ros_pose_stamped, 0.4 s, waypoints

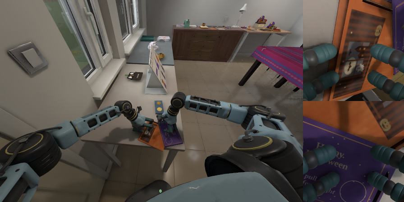R 378 -237 10, -4 30 -95, 99 12 0, 34, tips 19 -25 109, 19 25 109, -19 25 109, -19 -25 109. L 413 -142 11, -29 -44 -85, -47 -70 53, 33, tips 19 25 110, 19 -25 110, -19 -25 109, -19 25 110. Base. Head -25 46. Camera 126 -35 574, 63 -29 -72, -42 -91 0
right_pose: {position: {x: 0.3784, y: -0.2369, z: 0.0096}, orientation: {x: -0.655, y: -0.740, z: -0.102, w: 0.116}}
right_gripper: {position: 0.0338}
right_thumb: {thumb_x: 0.0186, thumb_y: -0.0250, thumb_z: 0.1092}
right_index: {index_x: 0.0186, index_y: 0.0250, index_z: 0.1092}
right_middle: {middle_x: -0.0186, middle_y: 0.0245, middle_z: 0.1091}
right_ring: {ring_x: -0.0186, ring_y: -0.0248, ring_z: 0.1090}
left_pose: {position: {x: 0.4135, y: -0.1423, z: 0.0108}, orientation: {x: 0.920, y: -0.280, z: -0.078, w: 0.264}}
left_gripper: {position: 0.0333}
left_thumb: {thumb_x: 0.0186, thumb_y: 0.0247, thumb_z: 0.1098}
left_index: {index_x: 0.0186, index_y: -0.0248, index_z: 0.1095}
left_middle: {middle_x: -0.0186, middle_y: -0.0251, middle_z: 0.1093}
left_ring: {ring_x: -0.0186, ring_y: 0.0248, ring_z: 0.1097}
base: {forward: 0.0000, left: 0.0000, turn_left: 0.000}
head: {pan: -0.435, tilt: 0.798}

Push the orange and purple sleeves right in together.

right_pose: {position: {x: 0.3784, y: -0.2361, z: 0.0075}, orientation: {x: -0.655, y: -0.739, z: -0.103, w: 0.118}}
right_gripper: {position: 0.0334}
right_thumb: {thumb_x: 0.0186, thumb_y: -0.0255, thumb_z: 0.1092}
right_index: {index_x: 0.0186, index_y: 0.0250, index_z: 0.1091}
right_middle: {middle_x: -0.0186, middle_y: 0.0274, middle_z: 0.1110}
right_ring: {ring_x: -0.0186, ring_y: -0.0269, ring_z: 0.1121}
left_pose: {position: {x: 0.4199, y: -0.1388, z: 0.0105}, orientation: {x: 0.920, y: -0.279, z: -0.077, w: 0.266}}
left_gripper: {position: 0.0334}
left_thumb: {thumb_x: 0.0186, thumb_y: 0.0248, thumb_z: 0.1099}
left_index: {index_x: 0.0186, index_y: -0.0251, index_z: 0.1096}
left_middle: {middle_x: -0.0186, middle_y: -0.0252, middle_z: 0.1094}
left_ring: {ring_x: -0.0186, ring_y: 0.0250, ring_z: 0.1098}
base: {forward: -0.0001, left: -0.0001, turn_left: 0.000}
head: {pan: -0.434, tilt: 0.798}
